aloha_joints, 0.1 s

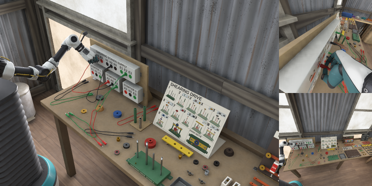R joints 51 1 66 -37 -94 98, 641 -347 224, 45 -2 -89, -15 -99 -5, 0, tips 18 36 105, 18 57 108, 7 45 63, -10 43 56, -22 41 51. Torso joints 397. Base. Camera -723 -1573 1271, 68 43 -59, 53 -85 0
[0.886, 0.009, 1.145, -0.654, -1.645, 1.705, 0.00, 0.018, 0.036, 0.105, 0.018, 0.057, 0.108, 0.007, 0.045, 0.063, -0.010, 0.043, 0.056, -0.022, 0.041, 0.051, 0.397, 0.000, 0.000, 0.000]

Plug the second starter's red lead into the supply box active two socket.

[0.907, 0.008, 1.104, -0.652, -1.623, 1.715, 0.00, 0.022, 0.059, 0.090, 0.024, 0.033, 0.090, 0.007, 0.045, 0.062, -0.010, 0.043, 0.056, -0.021, 0.041, 0.051, 0.397, 0.000, 0.000, 0.000]
